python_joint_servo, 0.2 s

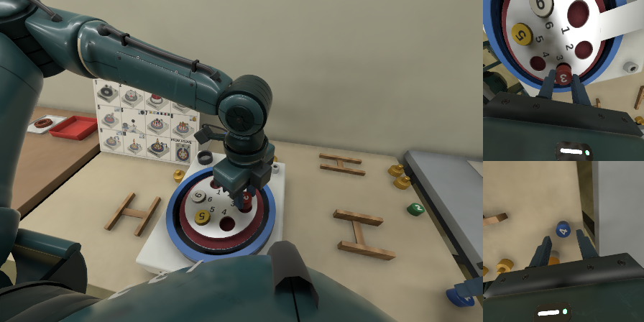R joints 109 107 -119 129 79 -85 -155, 265 -427 840, 1 0 -100, -1 -100 0, 48. L joints 114 26 -104 124 106 -75 -27, 319 54 945, 0 -1 -100, 86 -50 1, 30. Torso joints 335. Base. Head 12 45. Camera 109 17 1265, 69 15 -71, 21 -98 0
right.servo_j([1.898, 1.870, -2.073, 2.255, 1.376, -1.481, -2.713])
right.gripper.move(0.048)
left.servo_j([1.992, 0.455, -1.823, 2.161, 1.857, -1.313, -0.475])
left.gripper.move(0.030)
torso.move(0.335)
base.move(0.000, 0.000, 0.000)
head.move(0.210, 0.785)

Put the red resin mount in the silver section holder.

right.servo_j([1.861, 1.843, -2.123, 2.233, 1.339, -1.405, -2.704])
left.servo_j([1.970, 0.447, -1.841, 2.164, 1.824, -1.296, -0.462])
left.gripper.move(0.000)
